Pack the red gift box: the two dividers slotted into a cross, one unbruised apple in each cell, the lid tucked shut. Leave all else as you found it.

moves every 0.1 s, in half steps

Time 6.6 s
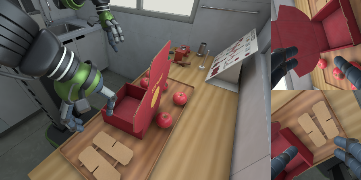C543 R474570299506600496412503453061t500460645i512538646m488538646e384521343 L481557386541564435470576557061t500540645i512462646m488462646e400525469

R497532501e501534498 L497534501e501536498
R499546502e501546498 L499548502e501546498
R499560502e500552500 L499560502e500552500
R499562502e500552500 L499560502e500552500
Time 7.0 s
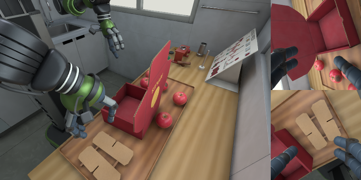C543 R474579299506600496412503453061t500460645i512538646m488538646e384528343 L481566386541564435470576557061t500540645i512462646m488462646e400532469

R499556502e500552500 L499556502e500552500
R499550502e500552500 L499550502e501552498
R497550501e501552498 L497552501e501552498
R497550501e501552498 L497550501e501552498
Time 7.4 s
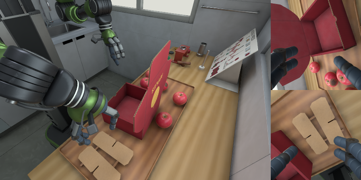C543 R474589299506600496412503453061t500460645i512538646m488538646e384537343 L481576386541564435470576557061t500540645i512462646m488462646e400541469

R497548501e501550498 L497548501e501552498
R499548502e501550498 L499548502e501552498
R499548502e501550498 L499548502e501552498
R499550502e501550498 L499550502e501552498
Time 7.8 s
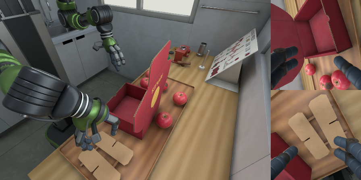C543 R474597299506600496412503453061t500460645i512538646m488538646e384546343 L481585386541564435470576557061t500540645i512462646m488462646e400550469

R499544502e501550498 L499546502e501552498
R499534502e503548499 L499534502e504550498
L499518502
hold
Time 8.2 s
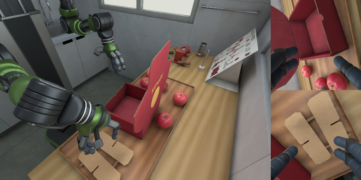C543 R474603300506600496412503453061t500460645i512538646m488538646e384555343 L481590386541564435470577557061t500540645i512462646m488462646e400559469

hold
hold
R497502501
hold
R498502499500498500500
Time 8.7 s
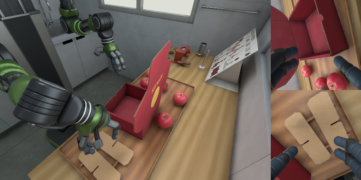C543 R474603299506600496412503453061t500460645i512538646m488538646e384555343 L481590386541564435470576557061t500540645i512462646m488462646e400559469

R496516486501486503500
R495534469502472504500
R494550455503460506500
R494554450503454506500
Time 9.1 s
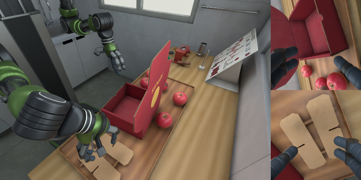C543 R473608295504600498419502442061t500460645i512538646m488538646e388552339 L481590387541564435470577557061t500540645i512462646m488462646e400559469

R492554449502454508500
R493552452503456506500
R494536466501468505500
R496518484
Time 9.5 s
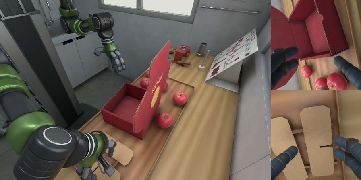C543 R472617287500600500437500423061t500460645i512538646m488538646e396546329 L481590386541564435470576557061t500540645i512462646m488462646e400559469

hold
hold
hold
R500522504 L497492485500516496500t500497500i500503500m500503500
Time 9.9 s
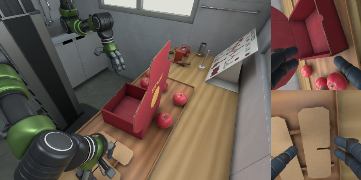C543 R472618286500600500439500421061t500460645i512538646m488538646e397545328 L481590386541564435470577557061t500540645i512462646m488462646e400559469

R500544504 L497486470503532490500t500488500i500512500m500512500
R500550504 L497482457505544487500
R499538502 L496480456505546487500t500488500i500512500m500512500
R500520500 L497480454504546486500t500488500i500512500m500512500
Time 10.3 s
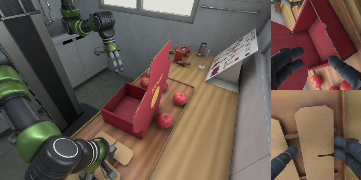C543 R472625287500600500438500421061t500460645i512538646m488538646e399544327 L480588380530564429488576563039t500528645i512473647m488473647e404559466

R500508504 L496478456504546486500t500491500i500508500m500508500
R502500508 L496478456504546486500t500496499i500503499m500503499
R505498512 L496478456505546487500t500497500i500503500m500503500
R504498509 L497480454505546487500t500498500i500501500m500501500
